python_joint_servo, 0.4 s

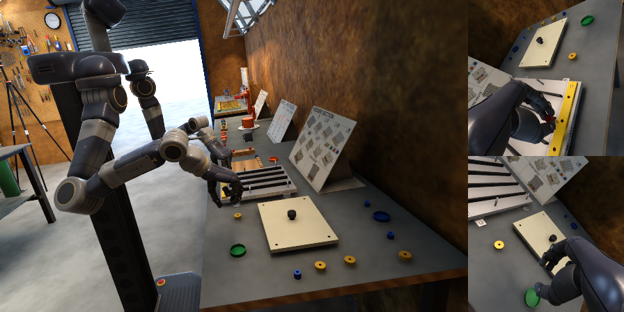R joints -76 -40 96 109 58 -74 -26, 401 -354 142, 1 0 -100, 94 34 1, 27, tips 15 25 124, 24 68 125, 6 68 125, -10 41 66, -21 39 59. L joints 25 9 -62 107 11 -74 -5, 386 -24 94, 0 1 -100, -71 70 1, 6, tips 15 -35 125, 23 -56 125, 6 -57 126, -10 -43 56, -22 -42 51. Torso joints 714. Base. Camera 436 -1049 519, 1 94 -33, 99 -6 -14
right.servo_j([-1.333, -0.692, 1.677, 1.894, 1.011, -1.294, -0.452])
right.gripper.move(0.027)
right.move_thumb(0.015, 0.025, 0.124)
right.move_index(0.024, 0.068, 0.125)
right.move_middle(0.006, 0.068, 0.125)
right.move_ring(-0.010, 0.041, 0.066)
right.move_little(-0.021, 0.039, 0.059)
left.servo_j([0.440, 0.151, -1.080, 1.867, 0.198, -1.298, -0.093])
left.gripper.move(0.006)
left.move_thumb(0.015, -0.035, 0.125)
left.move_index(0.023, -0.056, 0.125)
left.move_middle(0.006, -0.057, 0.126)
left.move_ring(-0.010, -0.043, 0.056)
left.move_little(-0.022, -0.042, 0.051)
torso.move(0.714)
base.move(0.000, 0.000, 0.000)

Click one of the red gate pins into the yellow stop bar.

right.servo_j([-1.331, -0.692, 1.676, 1.894, 1.011, -1.293, -0.453])
right.gripper.move(0.028)
right.move_thumb(0.015, 0.025, 0.125)
right.move_little(-0.021, 0.040, 0.059)
left.servo_j([0.426, 0.137, -1.085, 1.843, 0.179, -1.264, -0.083])
left.gripper.move(0.000)
left.move_thumb(0.015, -0.043, 0.122)
left.move_index(0.023, -0.053, 0.124)
left.move_middle(0.006, -0.052, 0.124)
